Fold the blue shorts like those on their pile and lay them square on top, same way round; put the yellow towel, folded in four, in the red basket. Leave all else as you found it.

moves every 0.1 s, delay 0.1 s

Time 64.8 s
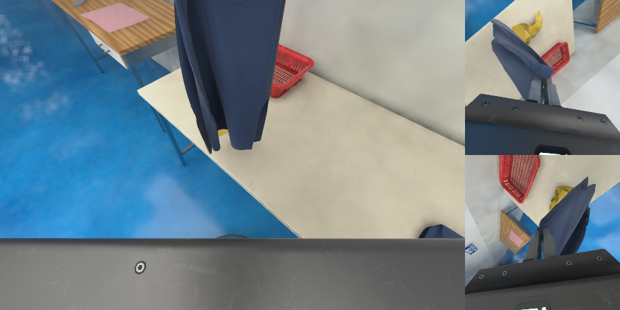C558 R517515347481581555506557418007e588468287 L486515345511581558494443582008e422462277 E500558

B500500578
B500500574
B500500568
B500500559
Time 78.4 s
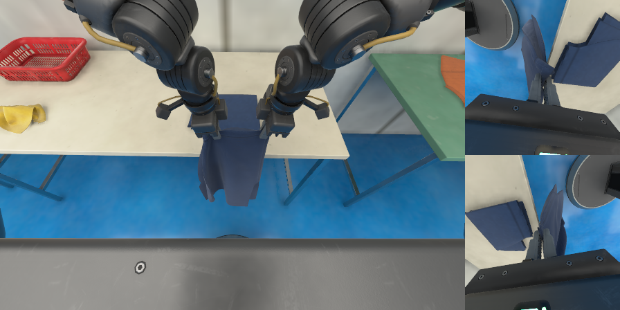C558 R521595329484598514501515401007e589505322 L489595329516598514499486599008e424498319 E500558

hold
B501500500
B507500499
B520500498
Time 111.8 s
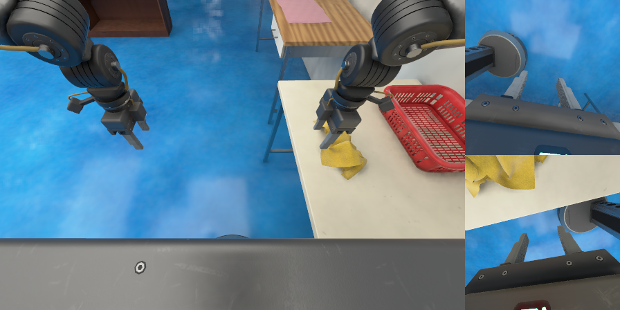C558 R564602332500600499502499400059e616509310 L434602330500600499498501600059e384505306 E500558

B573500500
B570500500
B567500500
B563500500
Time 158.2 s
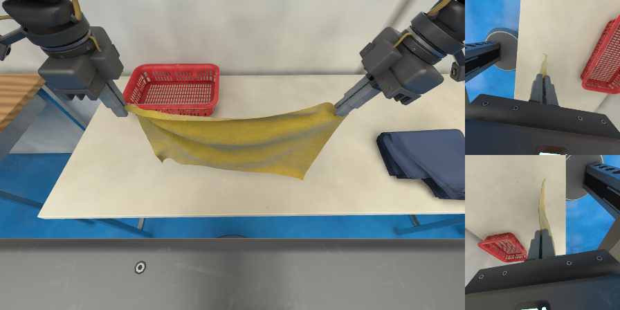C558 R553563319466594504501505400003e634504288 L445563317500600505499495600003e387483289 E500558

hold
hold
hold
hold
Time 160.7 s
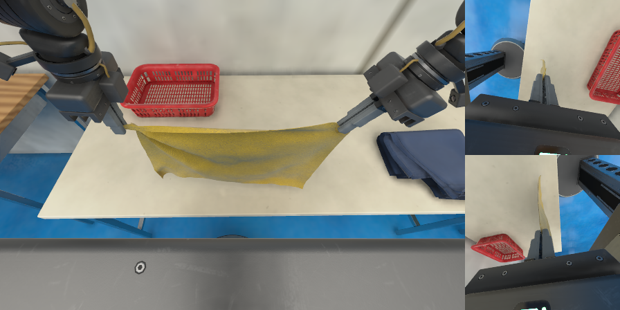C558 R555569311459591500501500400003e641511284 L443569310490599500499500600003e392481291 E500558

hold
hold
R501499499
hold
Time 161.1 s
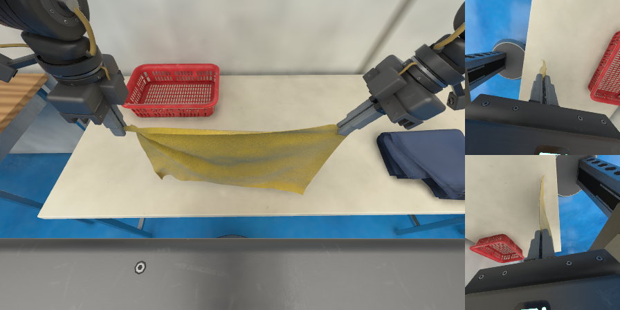C558 R555569311459591500501500400003e642512284 L443569310490599500499500600003e392481291 E500558

hold
hold
L499500500
hold
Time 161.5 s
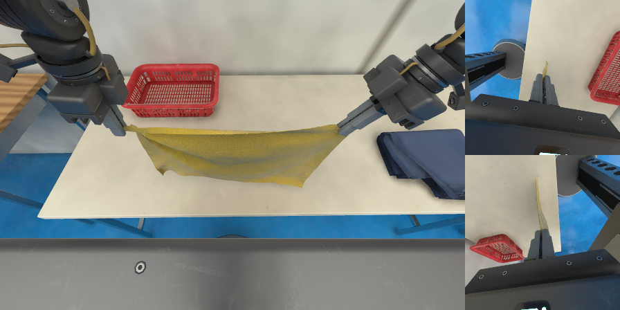C558 R555569311459591500501500400003e641512284 L443569310490599500499500600003e392481291 E500558

hold
hold
hold
hold
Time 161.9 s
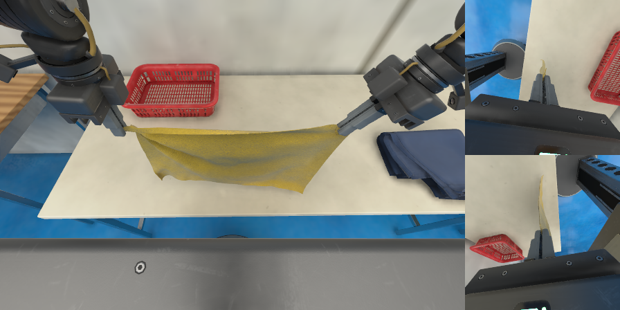C558 R555569311459591500501500400003e641512284 L443569310490599500499500600003e392481291 E500558

hold
hold
hold
hold
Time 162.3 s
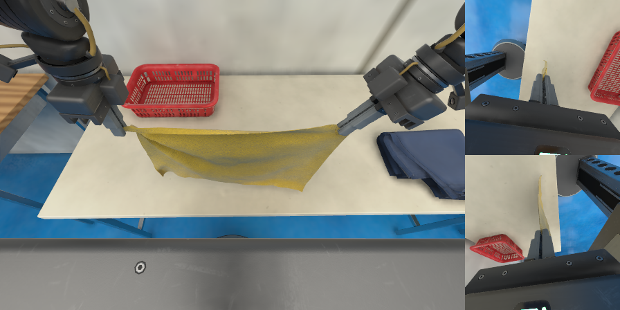C558 R555569311459591500501500400003e642512284 L443569310490599500499500600003e392481291 E500558

hold
hold
hold
hold
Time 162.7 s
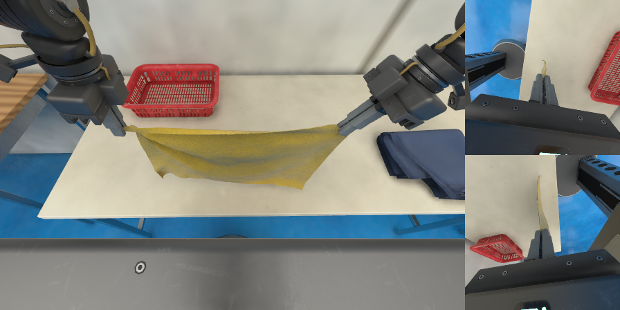C558 R555569311459591500501500400003e642512284 L443569310490599500499500600003e392481291 E500558

hold
hold
hold
hold
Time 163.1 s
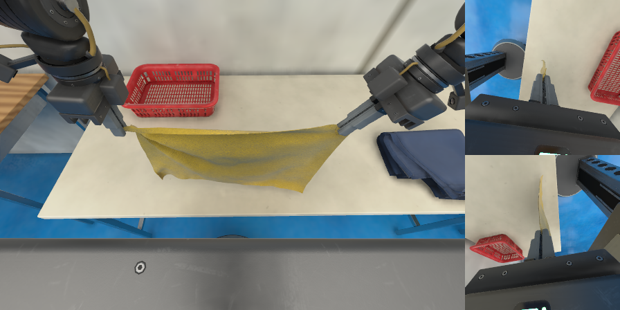C558 R555569311459591500501500400003e642512284 L443569310490599500499500600003e392481291 E500558

hold
hold
hold
hold
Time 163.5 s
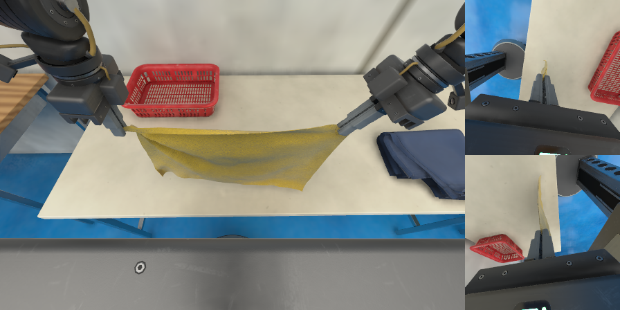C558 R555569311459591500501500400003e642512284 L443569310490599500499500600003e392481291 E500558

hold
hold
hold
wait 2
R500506503499500499500 L500505503499500500500
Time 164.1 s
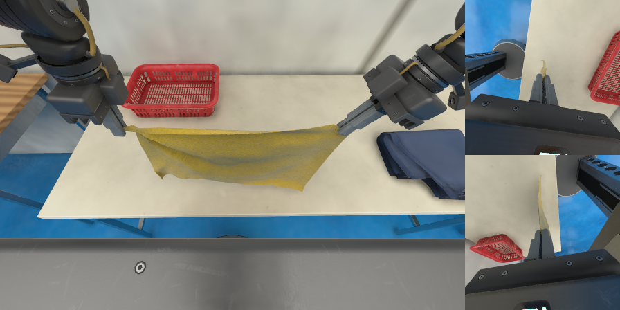C558 R555569311459591500501500400003e642512284 L443569310490599500499500600003e392481291 E500558

R500512507498500499500e496500507 L500512506498500500500
R500519511496500500500 L500519511496500500500
R499522514496500500500 L501523514496500500500
R499524516496500499500 L501524516496500500500
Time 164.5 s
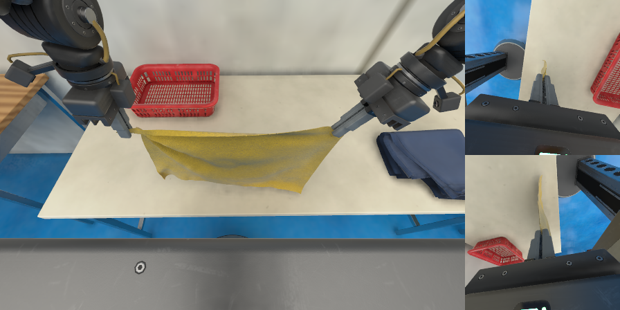C558 R555576315459591495502496400003e640514288 L443576313490599495498505600003e393486297 E500558

R499524517497500499500 L501524517497501500500
R500523518497500499500 L500523518497500500500
R500522519 L500522519
R500522520499500499500 L500522521499500500500
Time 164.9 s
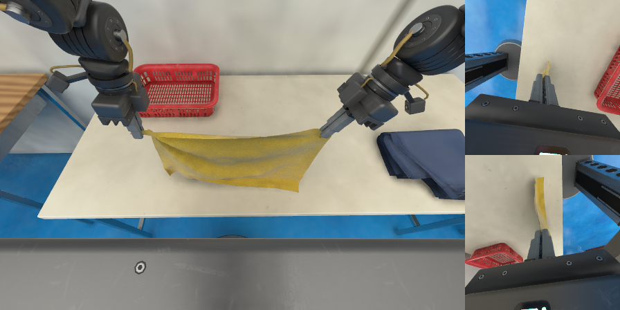C558 R555585322460591491502491400003e637518295 L443585320490599491498509600003e396493306 E500558

R500522521499500499500 L500522521499501500500
R500521522498501499500 L500521522499500500500e510513515
R499520522498501499500 L500520522499500500500
R500520523499500499500 L499520523499500500500
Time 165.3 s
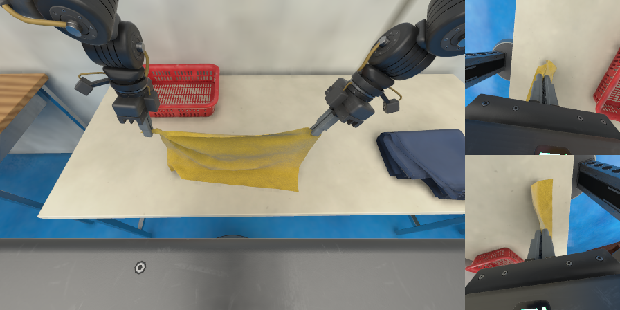C558 R554595331461591489501489401003e632522302 L443595329490599489498511599003e400499312 E500558

R500519523499500499500e487505515 L499520523498500500500
R500519523499500499500 L499518524
R500517524499500499500 L500517524499500500500
R500516524499500499500 L500516524
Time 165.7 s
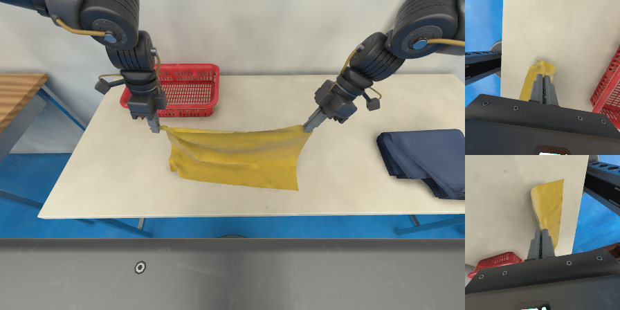C558 R554602341462592487502487401003e627524309 L443602339490599487498513599003e403505318 E500558

R500516524499500499500 L500516524499501500500
R500516525 L499515525
R500515526500500498500 L500515525
R500514526 L500515526
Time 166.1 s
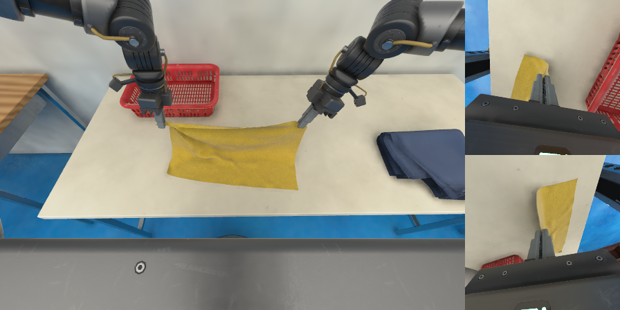C558 R554609351463592486502485401003e620528315 L443609349490598485499515599003e408511323 E500558

R500513527 L500514527
R500513527501500499500 L499513527e518511509
R500512528 L500512528
R500511527 L500511527
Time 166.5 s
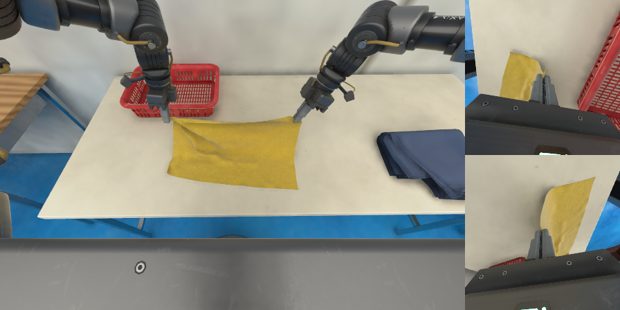C558 R554614362464592486502486401003e612530321 L443614361490598485499515599003e416517327 E500558

R501510526500500499500e476502513 L500510526e515519509
R500508522500500498500 L499508522e513518508
R500505518 L499506517
R500503509 L499503510
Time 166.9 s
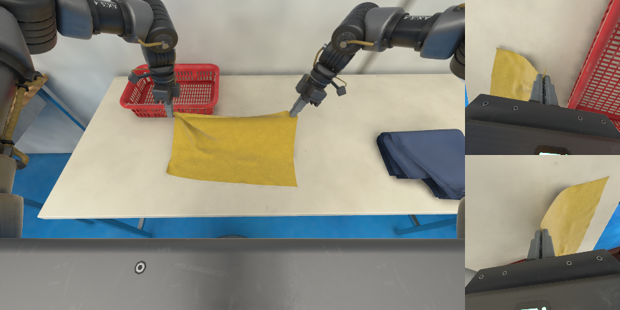C558 R554618371466593486502486401003e603531326 L443618370490598485499514599003e422523330 E500558

R501501503
hold
hold
hold
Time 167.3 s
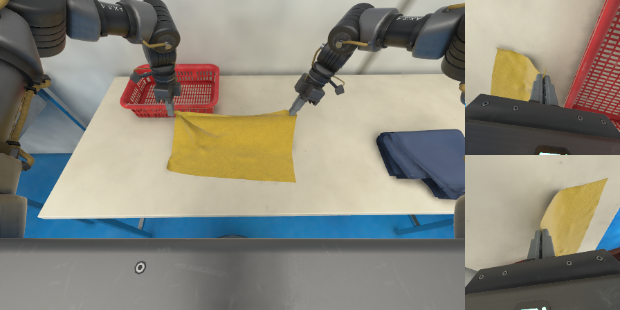C558 R554618373466593486502486401003e602532326 L442618371490598486499514599003e422524330 E500558

hold
hold
R500499494501501500500 L500499495501500500500
R500498487502501499500 L500498490502500500500
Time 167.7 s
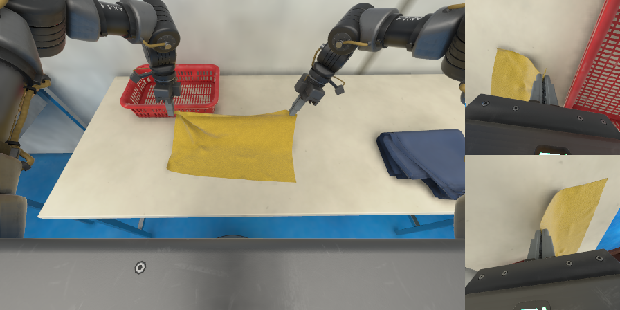C558 R554618372466593487501486401003e603532326 L442618370490599486499514599003e422524330 E500558

R500497481504501499500 L499497485504501499500
R499496478504501499500 L499496482505501499500
R499497476505501499500 L499497481505501499500
R499498476505501499500 L499498481504501499500
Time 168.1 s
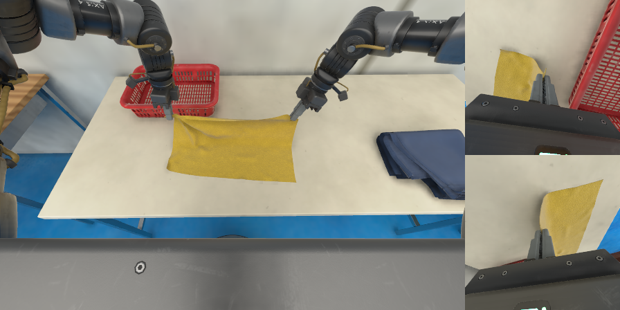C558 R554617364467594493500492400003e613531321 L442617364491599493500507600003e412520327 E500558

R499499476505501499500 L499500480504501498500
R499499476504501499500 L499500480505501498500
R499500476504501498500 L499500481505499498500
R499502477504501497500 L499501481504497498500
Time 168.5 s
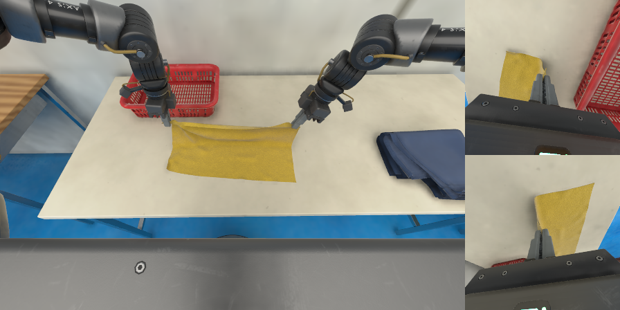C558 R553617354469595500498499400003e620531316 L442617356493600500501500600003e403519324 E500558

R499506476504501497500 L500505480503494498500e485500494
R499509477504501497500 L500509480503492498500
R499512476504501497500e504502497 L499513480503492498500
R499515477504501497500e502504499 L499515480503492497500
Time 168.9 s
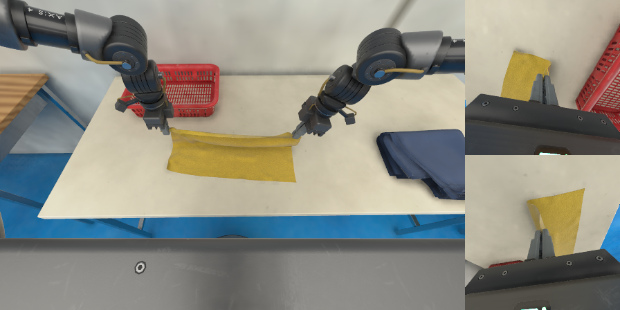C558 R553620344473596506497506400003e623532314 L442620348496600504491495599003e397520322 E500558

R499516478504501497500e499506501 L499517480503491497500
R499517479504501496500 L499518481503491497500
R499517481504501496500 L500517483503491498500
R499517483503500497500 L499516485503491498500
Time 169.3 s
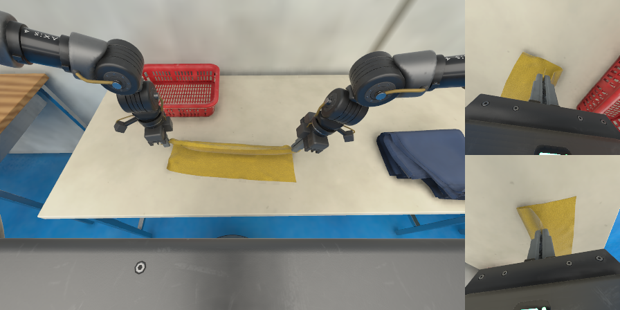C558 R553627336478597512496512401003e623535315 L442627340499600508478492597003e393526321 E500558

R499516484503495496500 L499515486502491498500
R500514486503490496500 L499515487501491497500
R499514486502487495500 L499514488500491498500
R500514487502485495500 L499514489499491498500
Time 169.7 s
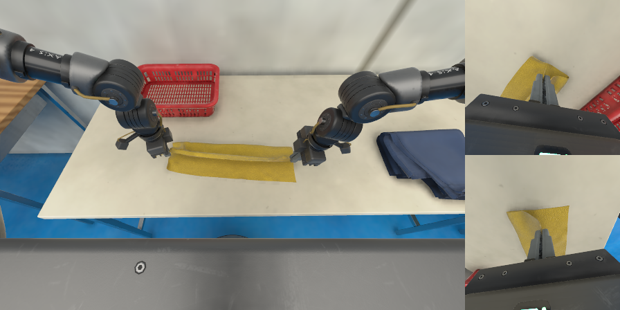C558 R552633330482597514508515401003e620538317 L442633335501599510466491593003e390531321 E500558

R499514488502484495500 L500513489499491498500
R500514489502485496500 L500513490500491497500
R500514490502485496500 L499513490500491498500
R499514489502485496500 L499513491499491498500e498511500
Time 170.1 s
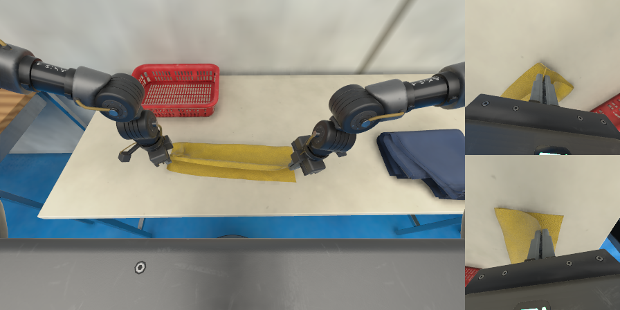C558 R552639325485598513530517406003e617543320 L441639331503599510454493588003e388536321 E500558

R499514491502485496500e490507507 L499513492499491498500e498508500
R500513493502486496500 L500513494500492498500
R500510496502488496500 L500511495500493498500
R500508497502490497500 L500508496500494498500
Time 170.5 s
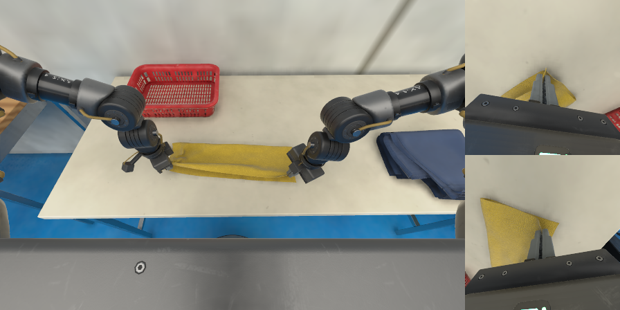C558 R552644322488598513549517414003e613546322 L441644328504599509444495583003e388541321 E500558

R500505498
L500501499
R500500500500500500500 L500500500
hold
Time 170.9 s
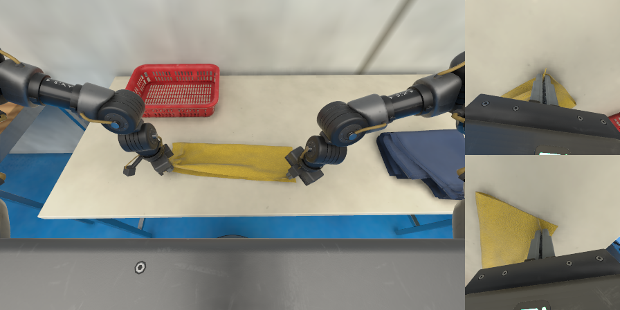C558 R552646322488598513553517417003e613547322 L441645327505599509441495581003e387542320 E500558

hold
hold
R501500499498500498540 L499500499499500501540
R502500499496500497540 L499500499498500501540
R501501499495500496540 L499501499498500501540
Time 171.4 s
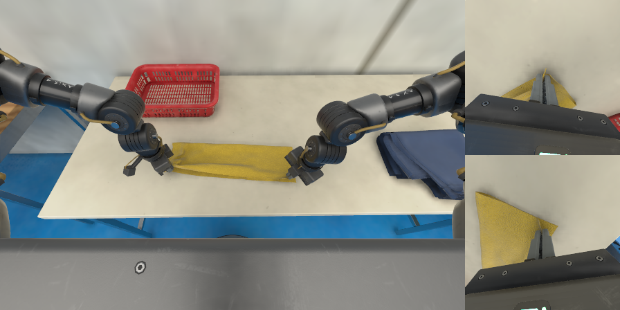C558 R552646322490599512553515417004e611546323 L441645327504600509442496581005e387542321 E500558

R501501499496500496540 L499501499498500501539
hold
R501500500499500499500
hold
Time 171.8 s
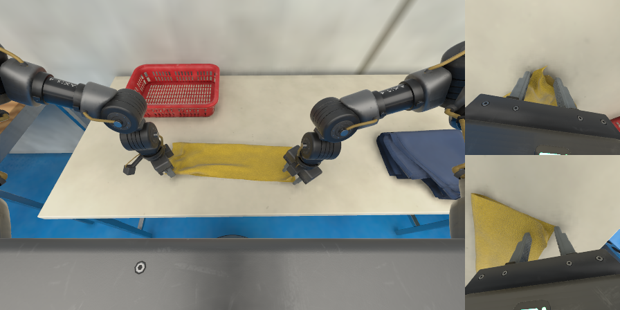C558 R552646321494600507554509416051e609546325 L441646327504600506442497581051e388542321 E500558

hold
hold
hold
R501494499498501499500 L498494499498500501500
R502487498497502497500 L497487498497501502500
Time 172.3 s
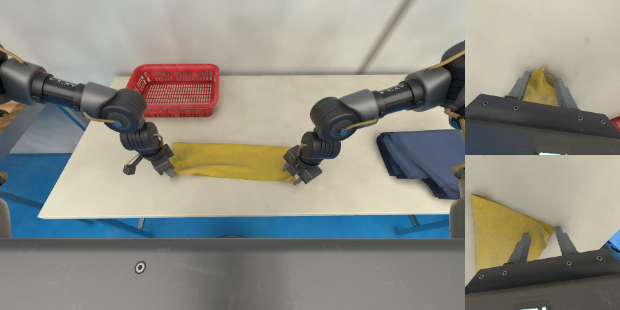C558 R553646321494600506554508416051e608545325 L441645327503600506442497581051e388541321 E500558

R503479497496502496500 L496481497496503502500
R504476497495503496500 L494478497496504502500
R507474499496504497500 L492477498497504502500
R510475501498505499500 L492476500498504501500
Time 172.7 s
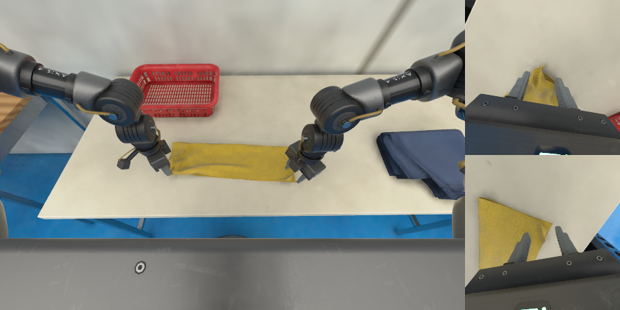C558 R554638320499600501551501414051e607536325 L439637326501600501445500583051e387534320 E500558

R513477504500506500500 L493477501499504500500
R515479507500506500500e516480487 L493478502500504500500
R514483507500504500500 L493482501500504500500e495484492
R512486507500503500500 L494486502500503500500
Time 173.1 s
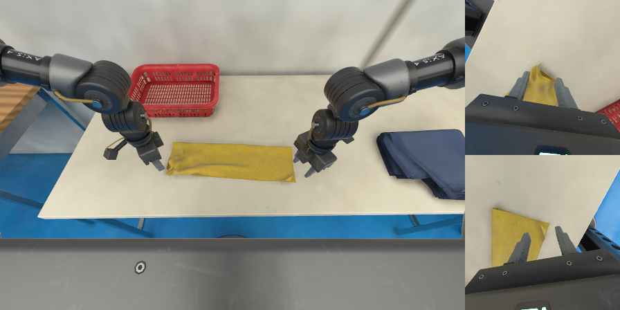C558 R559628323500600500544500410051e613528320 L436628327501600500450500586051e384527316 E500558

R507493504 L497492501
R503498502
hold
hold
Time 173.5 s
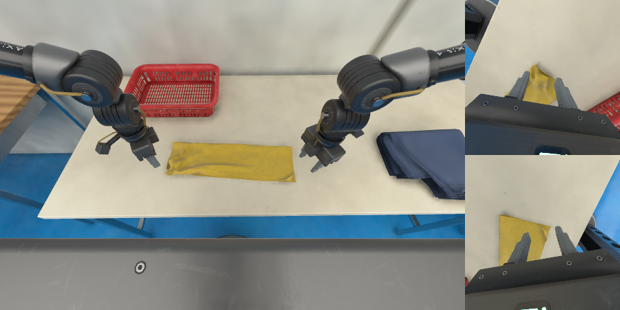C558 R562626324500600500542500409051e615527318 L434625327501600500451500587051e383525315 E500558

L500500501500504501512
L501500503500508501500
L502500504500512500500
L503500504500514500500
